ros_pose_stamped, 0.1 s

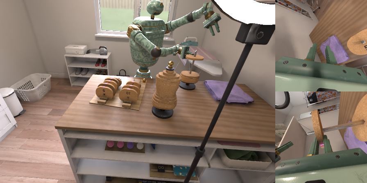R 567 6 1077, 95 -31 0, 0 0 -100, 15. L 696 19 1285, 66 -27 -70, -71 7 -70, 29. Base. Camera 1149 -1144 1443, -62 57 -53, 66 75 5
right_pose: {position: {x: 0.5668, y: 0.0064, z: 1.0774}, orientation: {x: -0.413, y: 0.572, z: -0.575, w: 0.415}}
right_gripper: {position: 0.0154}
left_pose: {position: {x: 0.6962, y: 0.0187, z: 1.2853}, orientation: {x: -0.588, y: 0.709, z: -0.344, w: 0.183}}
left_gripper: {position: 0.0288}
base: {forward: 0.0000, left: 0.0000, turn_left: 0.000}

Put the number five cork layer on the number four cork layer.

right_pose: {position: {x: 0.5666, y: 0.0067, z: 1.0235}, orientation: {x: -0.415, y: 0.574, z: -0.572, w: 0.413}}
right_gripper: {position: 0.0070}
left_pose: {position: {x: 0.6966, y: 0.0186, z: 1.2857}, orientation: {x: -0.588, y: 0.709, z: -0.343, w: 0.183}}
base: {forward: 0.0002, left: 0.0002, turn_left: 0.000}
